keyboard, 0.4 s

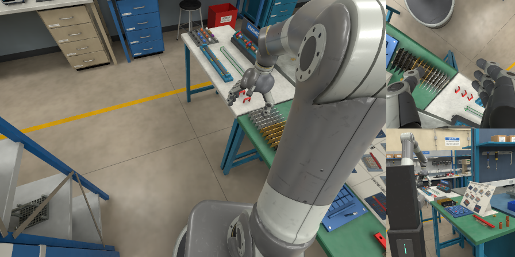R 235 559 526, -2 100 1, -82 -2 57, 119, tips 0 -75 176, 30 67 178, 0 67 178, -30 67 178. Base. Camera 816, 0 81 58, 100 0 0

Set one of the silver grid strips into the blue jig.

> d17 f15 w19 i1 e23 x30 thumb 0 11 -1 index 0 -15 0 middle 0 -15 0 ring 0 -15 0
